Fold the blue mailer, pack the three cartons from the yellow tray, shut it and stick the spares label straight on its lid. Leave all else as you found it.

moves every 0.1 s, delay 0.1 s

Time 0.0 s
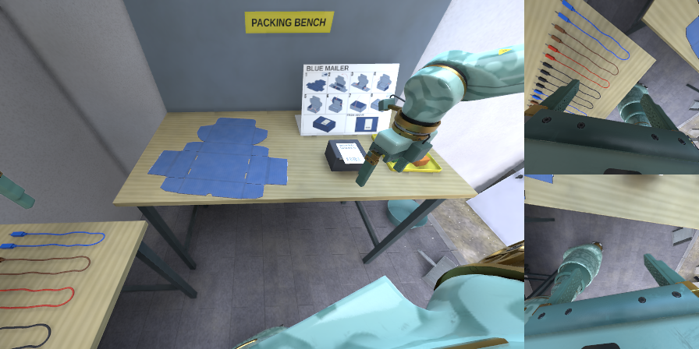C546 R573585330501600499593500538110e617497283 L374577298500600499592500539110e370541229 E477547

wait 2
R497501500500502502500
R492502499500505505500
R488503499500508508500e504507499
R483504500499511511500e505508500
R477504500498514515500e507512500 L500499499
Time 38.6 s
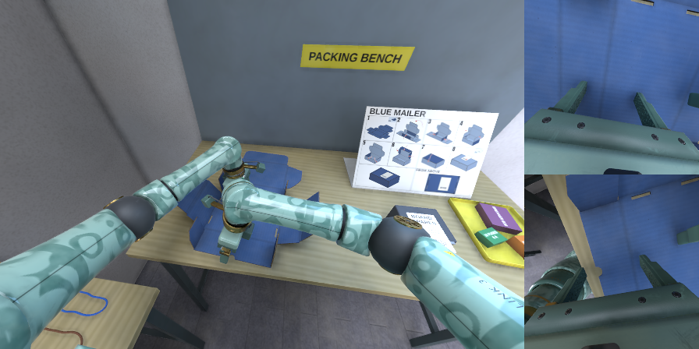C542 R481630318481598507523498597095e558575290 L484635362516599495472499404084e434580307 E509543

R556502490496499489500
R557503489496500489500
R552503489497500489500
R533502493498500493500
R512501498
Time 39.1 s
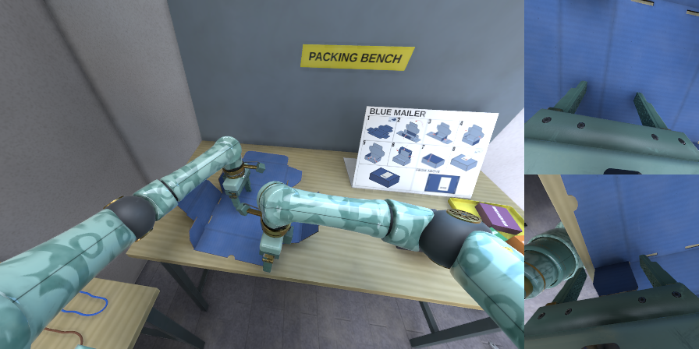C542 R509631313499600501522499598095e578570291 L484635362516599495472499404084e434580307 E509543

hold
hold
hold
R500500501500500499497
hold
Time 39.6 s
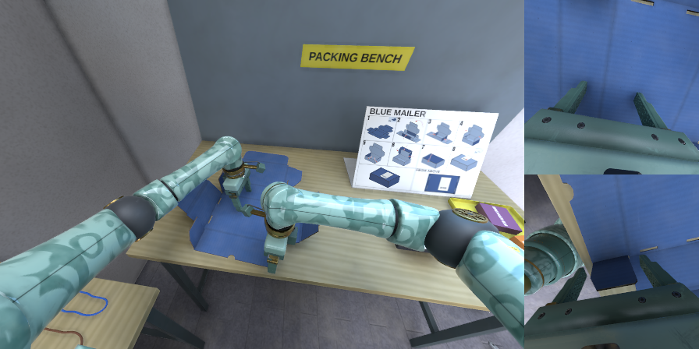C542 R511631312500600501522500598094e580569290 L484635362516599495472499404084e434580307 E509543

R500501501499500500497
hold
R500500501500500500497
hold
R500500501500500500497
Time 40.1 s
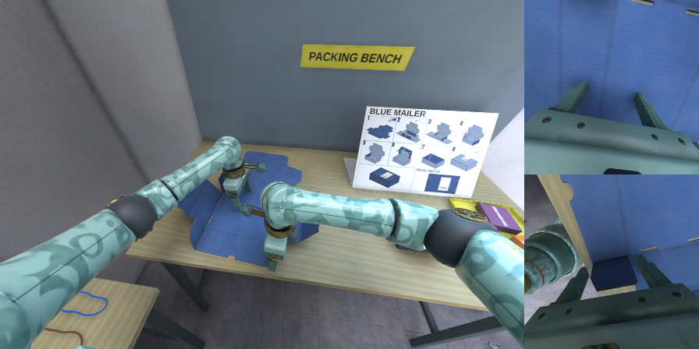C542 R511631312500600500522500598086e579569290 L484635362516599495472499404084e434580307 E509543

hold
R500501501500500500497
hold
R500500501500500500497
hold
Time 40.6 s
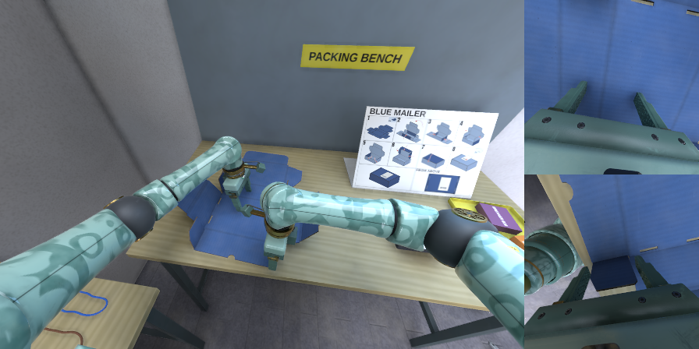C542 R511631312500600500522500598077e579569290 L484635362516599495472499404084e434580307 E509543

R500500501500500500497
hold
R500501501500500500497
hold
R500500501499500500497
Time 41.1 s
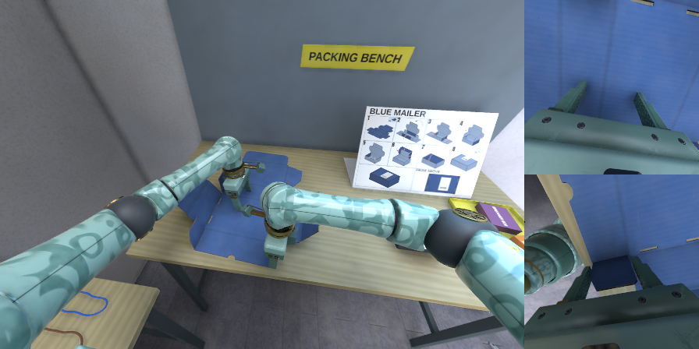C542 R511631312500600501522499598071e580569290 L484635362516599495472499404084e434580307 E509543

hold
R500500501500500500497
hold
R500500502500500500497
hold
